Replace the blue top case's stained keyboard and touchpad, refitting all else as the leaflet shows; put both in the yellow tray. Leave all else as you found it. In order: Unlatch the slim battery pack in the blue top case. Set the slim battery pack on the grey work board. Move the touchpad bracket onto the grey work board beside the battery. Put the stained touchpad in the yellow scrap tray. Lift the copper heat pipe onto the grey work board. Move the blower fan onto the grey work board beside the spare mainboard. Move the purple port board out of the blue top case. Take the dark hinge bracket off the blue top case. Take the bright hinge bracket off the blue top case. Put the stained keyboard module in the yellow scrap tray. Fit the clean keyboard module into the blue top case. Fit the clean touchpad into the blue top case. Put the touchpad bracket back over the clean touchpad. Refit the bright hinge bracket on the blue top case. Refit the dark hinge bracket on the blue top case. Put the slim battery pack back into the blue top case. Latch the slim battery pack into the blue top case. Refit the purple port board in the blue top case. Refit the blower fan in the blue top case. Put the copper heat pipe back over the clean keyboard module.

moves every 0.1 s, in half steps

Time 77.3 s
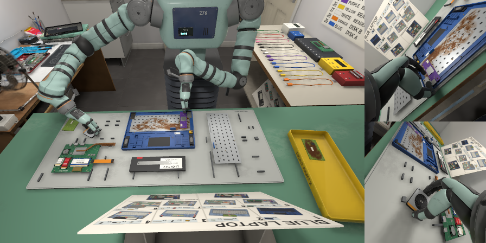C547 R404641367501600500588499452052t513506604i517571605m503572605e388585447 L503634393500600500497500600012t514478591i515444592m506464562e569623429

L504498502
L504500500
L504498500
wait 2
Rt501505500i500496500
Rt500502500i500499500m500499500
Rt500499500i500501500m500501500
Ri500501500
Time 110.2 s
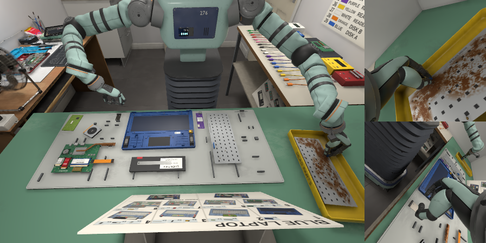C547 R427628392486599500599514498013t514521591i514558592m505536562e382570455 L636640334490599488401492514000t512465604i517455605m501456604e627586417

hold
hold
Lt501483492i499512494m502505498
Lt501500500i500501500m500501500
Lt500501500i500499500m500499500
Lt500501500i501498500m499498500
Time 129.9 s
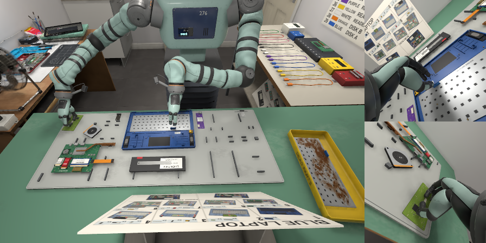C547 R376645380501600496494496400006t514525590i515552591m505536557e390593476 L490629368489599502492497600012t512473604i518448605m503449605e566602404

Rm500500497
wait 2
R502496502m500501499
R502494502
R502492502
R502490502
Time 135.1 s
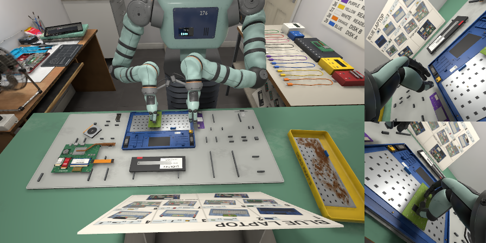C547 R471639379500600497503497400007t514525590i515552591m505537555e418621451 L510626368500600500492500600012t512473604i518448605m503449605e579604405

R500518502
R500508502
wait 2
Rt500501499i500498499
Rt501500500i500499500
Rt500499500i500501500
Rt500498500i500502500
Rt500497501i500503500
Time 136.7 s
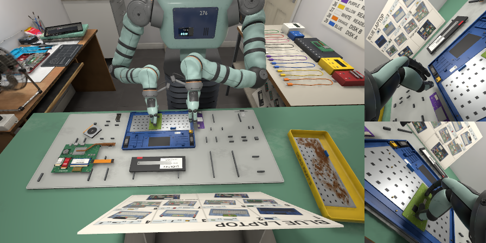C547 R471643379500600497503497400014t514520590i515556591m505537555e417621452 L510626368500600500492500600012t512473604i518448605m503449605e579604405

Ri500499500 Lt500509502i499489503m500505497
Lt500522502i498476502m501515480
Rt500500501 Lt500531499i496469498m502515467
Lt501529497i496474496m501508466
Lm501501480
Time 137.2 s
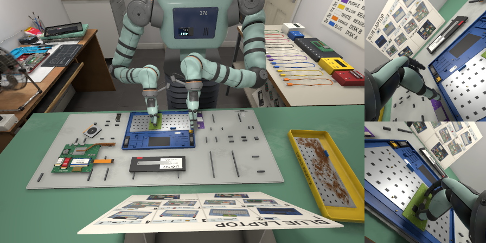C547 R471643379500600497503497400013t514521590i515555591m505537555e417621452 L510626368500600500492500600053t513505605i514414605m505464569e579604405

Ri500501500 Lm500500492
Lm500500496
Rt501500500 Lm500499497
R502490502 Lt500492500i500505501
R502474502 Lt500489497i500510499
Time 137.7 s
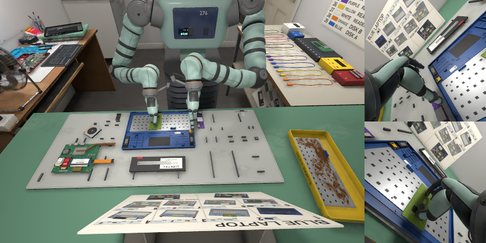C547 R471642379500600497503497400014t514521590i515556591m505537555e418621452 L510626368500600500492500600054t513506604i513414605m505463563e579604405

R490458496t500501500i500501500m500499503 Lt500488493i500512494
R472446488m500500505 Lt500487487i500513486
R450446477m500500505 L492500504t500489489i500511488
R425458465502500500500i499500500m500500504 L474504510t500489493i500510493
R411472458504500500500m500500503 L450508517t500490497i501510498
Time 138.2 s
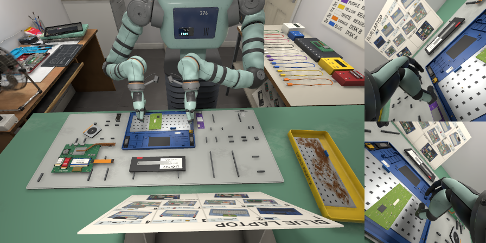C547 R460631374501600497503497400013t514522590i515557591m505537560e412616448 L508627369500600500492500600028t513488591i513433592m505463563e576604405

R409478458504500502500 L426514523498502500500t500495499i500505500
R417480465 L408518526496504500500i500505500e424490501
R432484471500500500500 L397520530496506500500i500504500e416482503
R450488477500500500500 L401518530496506502500t500499500e418472499
R466490485 L415516529t500498500i500502500e430458491
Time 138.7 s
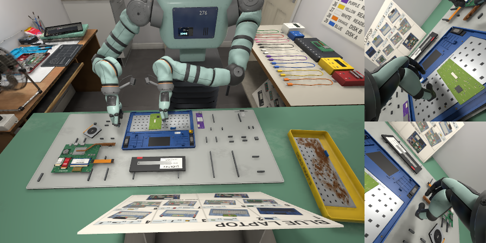C547 R439627364500600500504500400013t514522590i514557591m505537562e402607448 L483633376501600498495502600018t513483590i514442591m505463563e555601406

R480492492 L436512521498502502500t501496500i500501500e444454487
L456506515t500498499i500503499m500500499e460458487
L474502510500502502500t501493498i502509497m500500498e476472492
Lt500499500i500501500m500501500e490486496
Lt501494499i501504499m500500499
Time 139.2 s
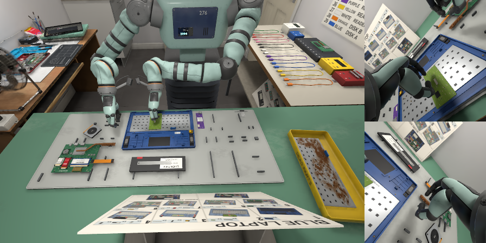C547 R437626363500600500504500400013t514522590i514557591m505537562e401606447 L471635379501600497497503600010t514477589i515447590m505464562e546592404

R502496502 Lt500501501i499495501m500500501
Li499496501
Lt500503501
hold
hold
L500512504e496492496
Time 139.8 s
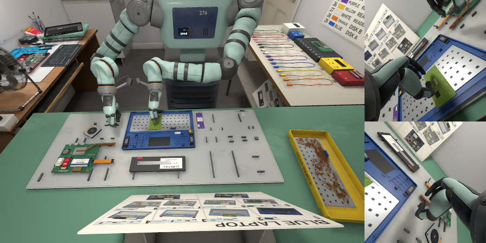C547 R437626363500600500504500400013t514522590i514557591m505537562e401606448 L471635379500600497497503600013t514478590i514443591m505463562e546592404

L498526506e492486494
L498528506498498502500e492488496
L500524504e494492498
L502516502e496492498
L502510502e496490496
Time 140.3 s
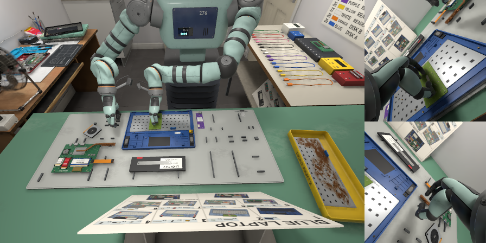C547 R437626363500600500504500400013t514522590i514557591m505537562e401606447 L471643379500600496496504600013t514478590i514443591m505463562e545589403

hold
hold
hold
Lt500498501i500503500
Lt500496501i500505501
hold
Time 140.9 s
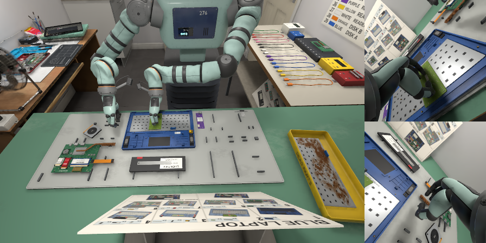C547 R437626363500600500504500400013t514522590i514557591m505537562e401606447 L471643380499600496496504600010t514477590i514445591m505463562e544588402

Li500505500
Lt501498500i501505500
Lt500498500i500499500
Lt500502500i500501500
Lt500500499i500503498m500500499
Lt500499499i500505498m500500497
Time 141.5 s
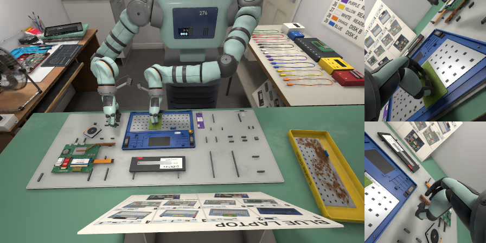C547 R437626363500600500504500400013t514522590i514557591m505537562e401606447 L471643379499600496496504600006t514475590i515448591m505464562e544588402

hold
Lm500500497
Lm500500497
hold
R504496498t500502500i500498500
R512496484 Lm500500497
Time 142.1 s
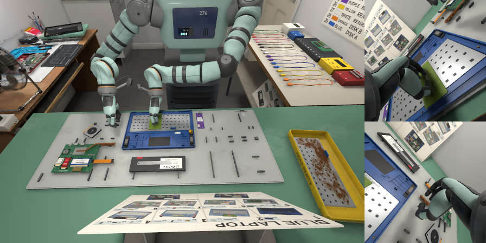C547 R437626363500600500504500400012t514522590i514557591m505537562e401606447 L471643379499600496496504600006t514475590i515448591m505463557e544588402

R523496466i500499500 Le496488496
R535498443i500498500 L502496502
R547496421500498500500i500500501 Le494482494
R556496407500496500500i500500501 L502494502
R560496403i500501500 L502490502e496482494
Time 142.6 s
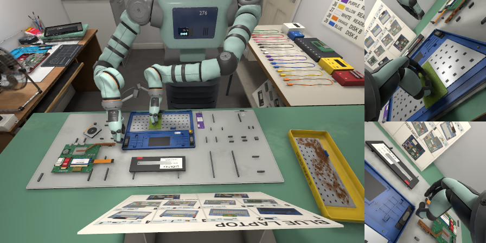C547 R448626342500600501505501400010t514524590i514555592m505537562e411606429 L471643379499600496496504600006t514475590i515448591m505463555e544585401

R556494413498498500500 L502488502e494478492
R545494429 L502488502e496480492
R533494449 L502478502500502500500e500482492
R523494466 L502470500502508500500i500502499m500499500
R512496484 L504470490500520500500t500499500m500500501
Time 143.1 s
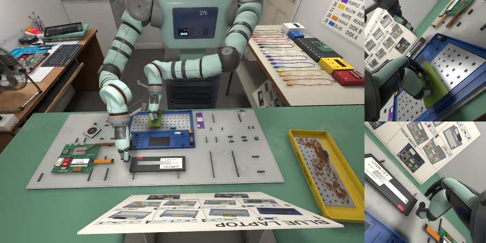C547 R457626326500600501506501400010t514524590i514556592m505537562e423602413 L471639379499600497499503600006t514475590i515448591m505463554e544580398

R504498498498498500500 L506476480500532500500m500500502
R502496502 L508484474500540500500i500503500
L508488472500544500500t500498499
L508492474500546500500
L506494476500546502500t501497499i501503499
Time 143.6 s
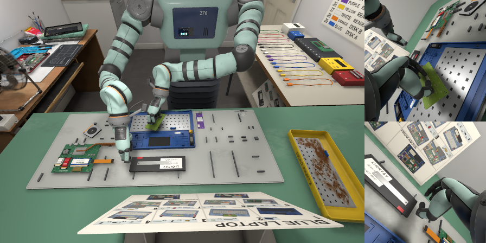C547 R457626325500600500507500400010t514524590i514556592m505537562e424602413 L472635372499600497539503592006t514475590i515449592m505463556e555575393

L506494476500546502500t501496498i501504498
L506494476500546500500e532482487
L506496478500546500500t500495498m500500499e526480488
L508498478502546500500i501505498e524484492
L508496478502546502500m500499498e518484494
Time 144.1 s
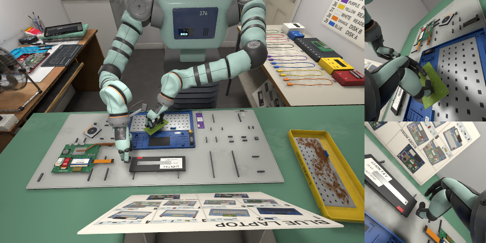C547 R457626325500600500507500400010t514524590i514556592m505537562e424602413 L473635365498600498572503569006t515475590i515449592m505463556e563571390

L506498478500546502500
L508500478500546500500
L508498476502546500500
L508498474500546502500
L508500472498544502500
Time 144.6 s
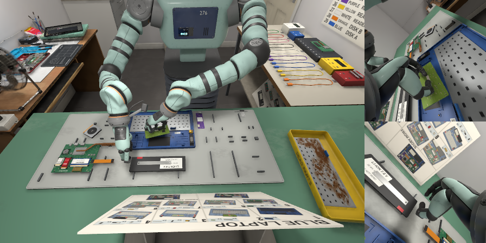C547 R457626326500600500507500400010t514524590i514556592m505537562e424602413 L475635357497600499596503528006t514475590i516450592m505462554e564569389

L508506474500542500500
L508512480500536500500
L504516490498526502500
L502518498498514502500
L504510502500506500500
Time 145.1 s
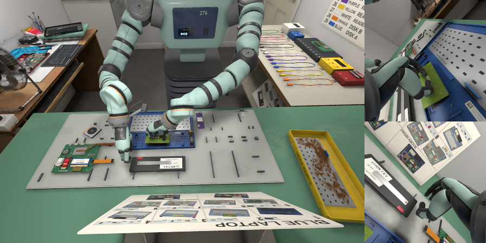C547 R457626326500600500507500400010t514524590i514556592m505537562e424602413 L476640353496600501600504504006t514475590i516449592m505462554e558578393

L504500502
hold
hold
hold
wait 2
L502500502498496500500
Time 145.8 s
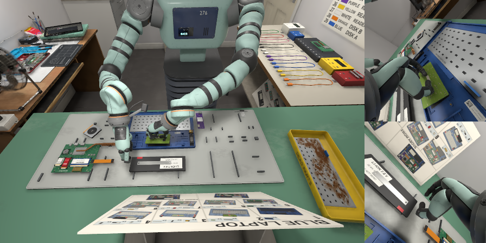C547 R457626326500600500507500400010t514524590i514556592m505537562e424602413 L476640353496600501600504504006t514475590i516449593m505462554e558579393

L504504500498492500500
L504506500500490500500
L504506502500492500500
L504506502500496500500
L502508502500498500500
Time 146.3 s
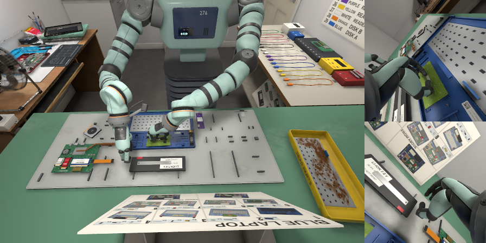C547 R457626326500600500507500400010t514524590i514556592m505537562e424602413 L476643352496600500599504511007t514475591i516449592m505462554e559580393

hold
hold
hold
L504502504
L506502504t501496499
L508502504
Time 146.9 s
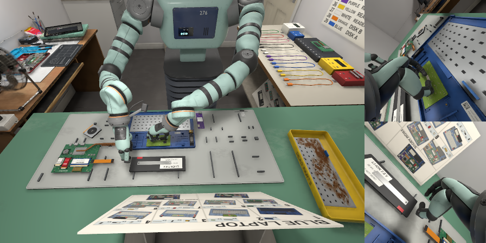C547 R457626326500600500507500400010t514524590i514556592m505537562e424602413 L476643353496600500599504511007t514475590i516449592m505462554e559580393

L510502502
hold
L506500500
hold
L504502498
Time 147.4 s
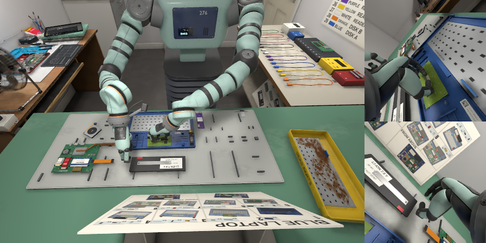C547 R457626326500600500507500400010t514524590i514556592m505537562e424602413 L477643352496600500599504511007t515475591i516449592m505462554e559580393

L504502496
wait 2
L504500502
hold
L502500502
hold
L500500504
hold
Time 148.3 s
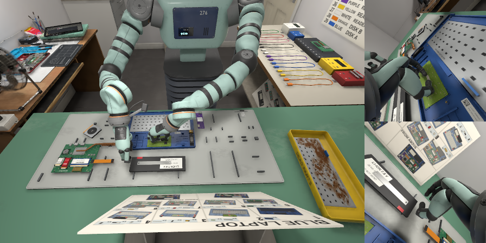C547 R457626326500600500507500400010t514524590i514556592m505537562e424602413 L477643352497600500599503511007t515475591i516449592m505462554e558580394

hold
Lt501496499i500503498
Lt500499500i500501500
Lt500501500i500499500
Lt500502500
Lt500503500i500497500
Lt500503500i500496500
Lt499505501i499495501
Lt499505501i499495501
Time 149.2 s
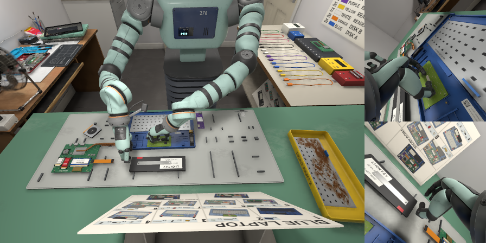C547 R457626326500600500507500400010t514524590i514556592m505537562e424602413 L477644352497600500599503511012t514479590i515446591m505462554e558580394

hold
Lt500504501i500496501
hold
Lt500502501
Lt500499501i499499500m500501508
L502496502t500498500i499503499m500501507
L502484502500498500500t500496499i500504498m500501503
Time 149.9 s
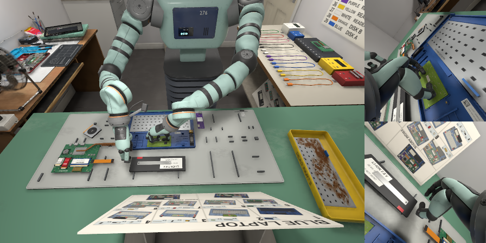C547 R457626326500600500507500400010t514524590i514556592m505537562e424602413 L477643352497600500599503511015t514481591i515443592m505463560e558580394

L502468502500494500500m500500497
R502496502 L506460496504482502500t500499500i500498500m500500502
L508460490508468502500
L512466482510458502500t500500501e514460486
L514474476510454504500
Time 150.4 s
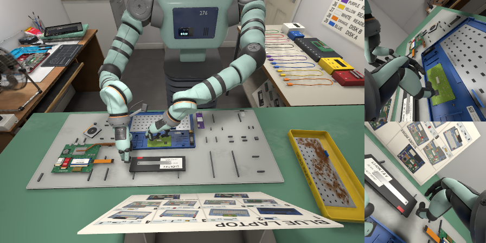C547 R457626326500600500507500400010t514524590i514556592m505537562e424602413 L478635349495600504594503533013t514479590i515443591m505464562e563572390

L516482474510454504500i500500501
L518490472510452504500
R506502502500500494500 L516494474510452506500
R508510502500500486500 L516494474508452508500
R510516502500500478500 L516496474508452508500
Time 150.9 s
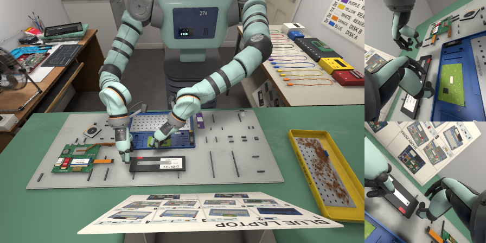C547 R458627325505600500507500400010t514524590i514556592m505537562e424603414 L482633341487599509570503571012t514478591i515443592m505463562e564565388

R512518504500500472500 L516498476508452508500e492482498
R510516504501500470500 L516498476506452508500
R510516502500500474500 L518498474506452510500
R510512502500500480500 L518498474504452510500
R508510502500500486500 L518500474504454508500
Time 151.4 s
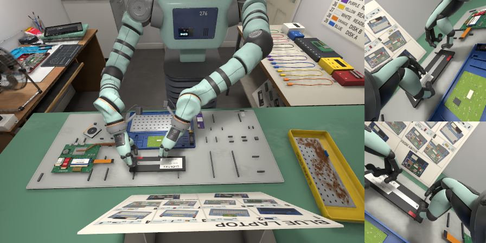C547 R462633326529596501507499400010t514524590i514556592m505537562e424606417 L486633333474596507531501595012t514478591i515443592m505463562e563562388

L518498474502460508500
R504498502500500498500 L516498476500468508500
L512498482500476506500
L510498486500484504500
hold
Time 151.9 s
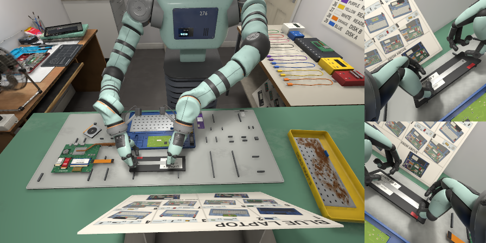C547 R462633325532595501507499400010t514524590i514556592m505537562e424607417 L489634327467595501505501600012t514478591i515443592m505463562e562564388

L504496502500498500500
hold
L502496502
hold
hold
hold
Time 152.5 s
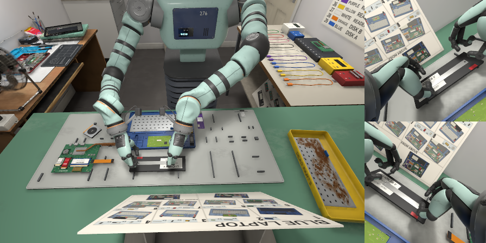C547 R462634325532595501507499400010t514524590i514556592m505537562e424607417 L489634326467594500503501600012t514478591i515443592m505463562e562564389

R502512504 L502512504t500498499i500502499
R502528506 L500526506t500496499i500504499m500500498
R504528504 L500528506t500499500i500501500m499500500
R502522504500502500500 L502524504t500497499i500503499m500500499
R502516504 L502518502t500501500i500499500m500500501
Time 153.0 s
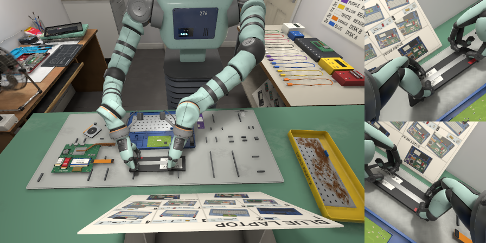C547 R462640326532595501506499400010t514524590i514556592m505537562e425609419 L489640326467595501503501600009t514476590i515445591m505464562e560569390

R502510502500500500500 L502510502
R502504502
hold
Lt500501501
Ri500499500
Rt500502500i500497500 Lt500499501i500502501
Rt500504500i500495500 L502498504t500496501i500504501
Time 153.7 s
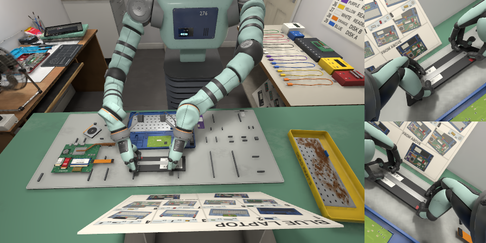C547 R462642326533595501506499400010t514524590i515556592m505537562e426609419 L489642326467595500503501600009t514476590i515445591m505464562e559570390

Li500505500
Ri500495500 Li500505500
Rt500502500i500495500 Lt500498500i501505500
Ri501495500 Lt500498500i501505500
Rt500499500i500499499 Lt500502500i500501500
Rt501501499i501497498m500500498 Lt500500499i500503498m500500499
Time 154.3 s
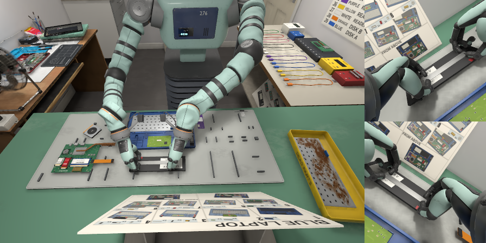C547 R462642326533595501506499400004t515527591i515549592m505537562e426609419 L489641326467594500503501600003t515473591i515451592m505464562e559570390

Rt500502498m500500497 Lt500498498i500503497m500500497
Rt501504498i501495498
Rt500504499m500500497 Lt500496499i501504498m500500497
Lm500500497
Rm500500497
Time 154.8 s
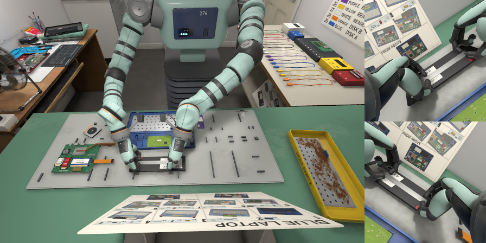C547 R462642326533595501506499400004t515527590i516549592m505537558e426610419 L489642326467595500503501600004t515473590i515451591m505463558e559570390

hold
R502494502 L502496502m500500497
R502492502m500500498 L502492502
R502488502 L502488504t500497499i500504499m500499498e496490500
R502484502 L502484506t500498499i500503499m500499500
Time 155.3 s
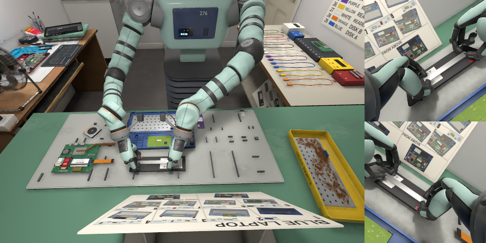C547 R462640326532595501506499400004t515526591i516549592m505537555e425609419 L489641326467594500503501600004t515474591i515451592m505463554e559569390

R502476510 L502476512m500500501
R504474520 L504474522m500500502
R503478538 L505478538
R505482554 L505484554
R505490562500498500500 L505490564t501496499
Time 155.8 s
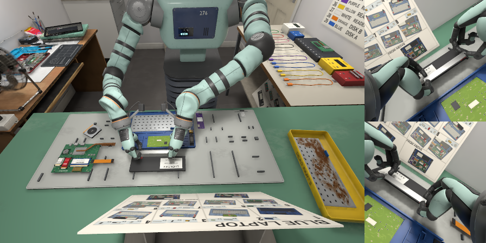C547 R463636335532595501506499400004t515526591i516549592m505537554e421611424 L489636336467594500503501600004t515474591i515452592m505463556e565564388

R505496566 L505496568500498500500i501504499
R505500566e487520546 L505500568t501495498i501504498e518494498
R505502564 L507502564i501505498m500500499e514494498
R507506562 L505506564
R505512556500498500500 L505514558t500495498m500500498
